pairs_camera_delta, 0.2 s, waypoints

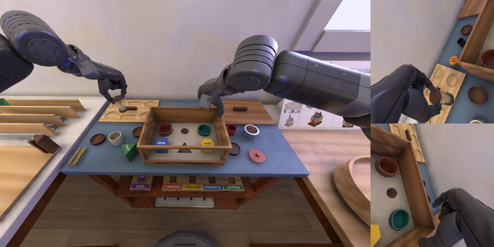R 91 -54 438, 23 53 82, -59 -59 55, 46, tips 15 5 124, 15 89 126, 6 43 74, -10 40 66, -21 39 59. L -243 -94 442, -15 62 77, -51 62 -60, 14, tips 15 -27 124, 15 -67 125, 6 -45 63, -10 -41 57, -22 -41 51. Base. Head 0 32. Camera 431, 0 -70 -72

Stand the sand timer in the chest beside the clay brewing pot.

R: position x=+32 y=+0 z=+1 rotation rx=-1.1 ry=+1.3 rz=+9.9 grip=+2 thumb thumb_x=+0 thumb_y=-2 thumb_z=+0 index index_x=+0 index_y=+1 index_z=+0 middle middle_x=+0 middle_y=+0 middle_z=+0 ring ring_x=+0 ring_y=+0 ring_z=+0 little little_x=+0 little_y=+0 little_z=+0 | L: position x=+60 y=-2 z=-13 rotation rx=-0.1 ry=+0.0 rz=+0.0 grip=-14 thumb thumb_x=+2 thumb_y=-14 thumb_z=-3 index index_x=+2 index_y=+13 index_z=-4 middle middle_x=+0 middle_y=+0 middle_z=+0 ring ring_x=+0 ring_y=+0 ring_z=+0 little little_x=+1 little_y=+1 little_z=+0 | base forward=+0 left=+0 turn_left=+0.0 | head pan=-0.1 tilt=-0.1
